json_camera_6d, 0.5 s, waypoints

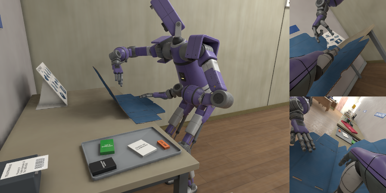R -173 -90 1362, 3 98 21, 25 20 -95, 58, tips 15 -3 125, 15 97 125, 7 43 74, -10 40 66. L 54 63 1335, -43 82 38, 87 49 -8, 29, tips 56 -104 74, 27 -143 97, 5 -153 103, -18 -145 97. Base. Camera 1230, -1 -96 -29
{"right": {"position": [-0.173, -0.090, 1.362], "rotation": [0.967, -0.079, 0.241, 0.253, 0.201, -0.946], "gripper": 0.058, "thumb": [0.015, -0.003, 0.125], "index": [0.015, 0.097, 0.125], "middle": [0.007, 0.043, 0.074], "ring": [-0.010, 0.040, 0.066]}, "left": {"position": [0.054, 0.063, 1.335], "rotation": [0.257, -0.295, 0.920, 0.867, 0.492, -0.085], "gripper": 0.029, "thumb": [0.056, -0.104, 0.074], "index": [0.027, -0.143, 0.097], "middle": [0.005, -0.153, 0.103], "ring": [-0.018, -0.145, 0.097]}, "base": [0.000, 0.000, 0.000]}

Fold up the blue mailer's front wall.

{"right": {"position": [-0.122, -0.052, 1.303], "rotation": [0.957, -0.092, 0.276, 0.290, 0.257, -0.922], "gripper": 0.058, "thumb": [0.015, -0.004, 0.124], "index": [0.015, 0.097, 0.125], "middle": [0.007, 0.043, 0.074], "ring": [-0.010, 0.041, 0.066]}, "left": {"position": [0.143, 0.071, 1.326], "rotation": [0.441, -0.273, 0.855, 0.752, 0.632, -0.186], "gripper": 0.029, "thumb": [0.056, -0.104, 0.074], "index": [0.027, -0.143, 0.097], "middle": [0.005, -0.153, 0.102], "ring": [-0.018, -0.145, 0.098]}, "base": [0.000, 0.000, 0.000]}
